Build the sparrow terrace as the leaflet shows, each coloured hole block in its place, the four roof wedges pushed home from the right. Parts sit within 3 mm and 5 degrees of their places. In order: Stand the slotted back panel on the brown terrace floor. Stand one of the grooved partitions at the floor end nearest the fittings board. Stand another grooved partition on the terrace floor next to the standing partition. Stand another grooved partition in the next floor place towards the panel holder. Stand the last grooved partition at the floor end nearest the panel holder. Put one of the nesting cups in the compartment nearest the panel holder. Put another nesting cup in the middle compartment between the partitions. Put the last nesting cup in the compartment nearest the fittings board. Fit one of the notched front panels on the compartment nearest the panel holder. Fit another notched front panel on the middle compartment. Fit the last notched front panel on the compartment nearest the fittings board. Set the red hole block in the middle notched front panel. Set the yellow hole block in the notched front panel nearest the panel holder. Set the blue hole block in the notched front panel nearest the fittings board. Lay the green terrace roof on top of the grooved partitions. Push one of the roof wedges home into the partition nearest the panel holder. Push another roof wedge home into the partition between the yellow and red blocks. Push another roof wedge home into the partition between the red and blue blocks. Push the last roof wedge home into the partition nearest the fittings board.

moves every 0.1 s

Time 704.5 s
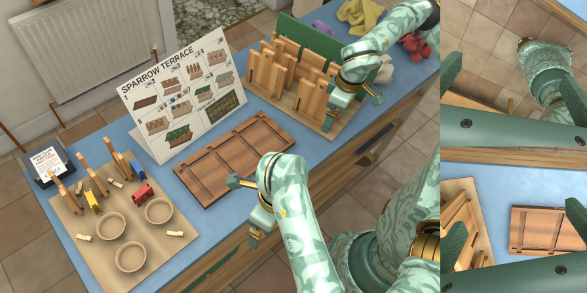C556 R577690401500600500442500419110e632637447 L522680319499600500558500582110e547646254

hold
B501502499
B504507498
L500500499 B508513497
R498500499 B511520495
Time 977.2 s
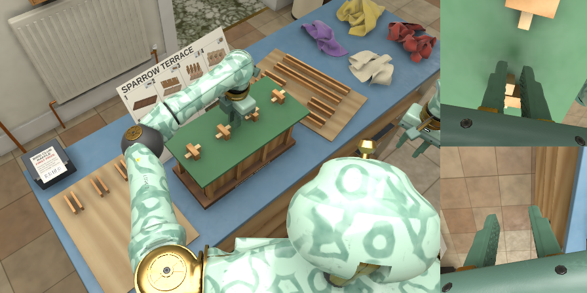C556 R620688371500600501426500567034e664653317 L508696403500600501562501421016e454654355

L511468489500500500540
L517468480500500500525
L521469475
L522471473
L521474474
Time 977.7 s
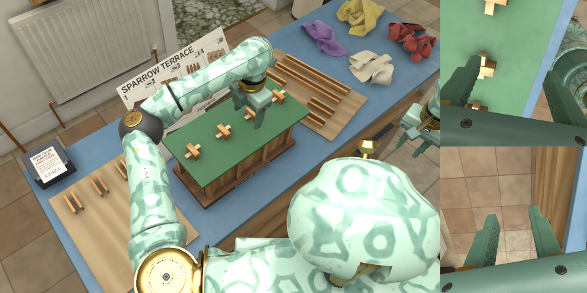C556 R620688371500600501426500567034e664653317 L516680393500600502562501421071e456641356

L519476476
L516479479
L513483483
L510488488e506492500
L506492492e504496500
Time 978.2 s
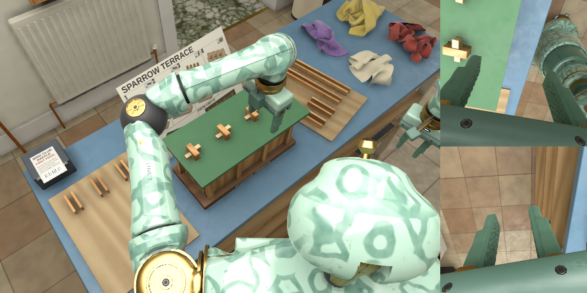C556 R620688371500600501426500567034e664653317 L524670383500600501562501421071e459632355

L503496496
hold
hold
hold
hold
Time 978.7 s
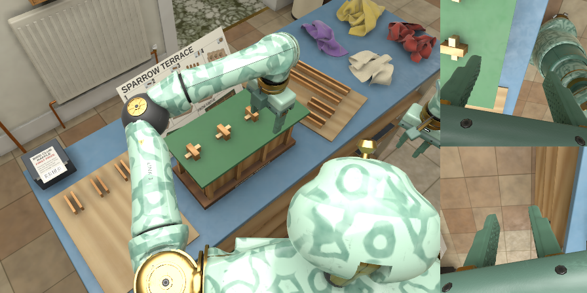C556 R620688371500600501426500567034e664653317 L525669382500600501562501421071e460631355

hold
hold
hold
hold
hold
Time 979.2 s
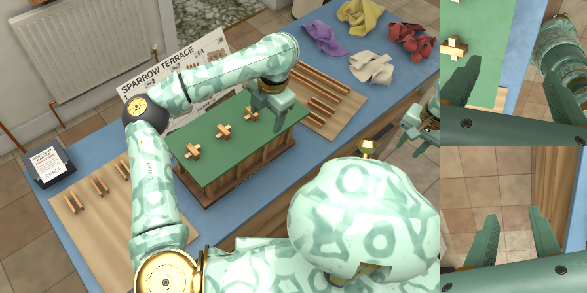C556 R620688371500600501426500567034e664653317 L525669382500600501562501421071e460631355

done
